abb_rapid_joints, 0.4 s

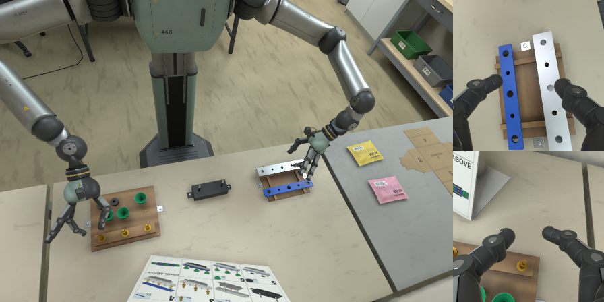R joints 77 73 -108 110 -4 -33 172, 644 -361 179, 83 5 -56, 20 -96 20, 29, tips 0 -24 145, 23 102 130, 0 22 147, -23 97 134. L joints 57 67 -62 79 -74 25 84, 531 367 160, 9 -62 -78, -95 19 -25, 56, tips 0 38 145, 23 -103 129, 0 -36 147, -23 -103 129. Torso joints 859. Base. Camera 910 -149 972, -47 27 -84, 27 95 15
T_ROB_R: MoveAbsJ [76.8,73.0,-107.9,110.1,-4.1,-32.8,171.6], vmax, fine, tool0;
T_ROB_R: g_MoveTo 28.6;
T_ROB_R: Set_thumb [0.0,-23.9,145.3];
T_ROB_R: Set_index [23.0,102.0,129.6];
T_ROB_R: Set_middle [0.0,22.4,146.6];
T_ROB_R: Set_ring [-23.0,97.2,133.9];
T_ROB_L: MoveAbsJ [56.9,66.8,-61.6,78.9,-73.6,25.3,83.8], vmax, fine, tool0;
T_ROB_L: g_MoveTo 55.6;
T_ROB_L: Set_thumb [0.0,37.7,145.1];
T_ROB_L: Set_index [23.0,-102.6,129.1];
T_ROB_L: Set_middle [0.0,-35.6,146.6];
T_ROB_L: Set_ring [-23.0,-102.6,129.1];
Set_torso [859.4];
Set_base [0.0,0.0,0.0];

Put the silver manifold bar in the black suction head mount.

T_ROB_R: MoveAbsJ [46.7,71.4,-70.5,107.9,-13.7,-32.3,172.8], vmax, fine, tool0;
T_ROB_R: g_MoveTo 28.5;
T_ROB_R: Set_thumb [0.0,-24.5,144.8];
T_ROB_R: Set_index [23.0,102.6,129.1];
T_ROB_R: Set_middle [0.0,22.7,146.7];
T_ROB_R: Set_ring [-23.0,101.2,130.9];
T_ROB_L: MoveAbsJ [56.0,65.4,-61.9,75.3,-73.4,24.9,88.2], vmax, fine, tool0;
T_ROB_L: g_MoveTo 56.2;
T_ROB_L: Set_thumb [0.0,37.6,145.1];
T_ROB_L: Set_index [23.0,-103.1,129.0];
T_ROB_L: Set_middle [0.0,-36.1,146.2];
T_ROB_L: Set_ring [-23.0,-103.1,129.0];
Set_base [0.1,-0.1,0.0];
